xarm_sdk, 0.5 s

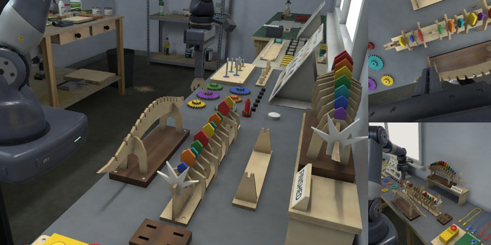R 440 305 215, 1 0 -100, 0 -100 0, 5. Base. Camera 721 -600 491, -30 86 -42, 94 35 4
arm.set_servo_cartesian([440.4, 305.3, 215.0, 179.9, -0.5, 0.2])
arm.set_gripper_position(37)
base.move(0.0, 0.0, 0.0)

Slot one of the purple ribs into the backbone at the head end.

arm.set_servo_cartesian([361.8, 331.3, 201.3, 179.9, -0.2, 0.2])
arm.set_gripper_position(0)
base.move(0.1, 0.1, 0.0)
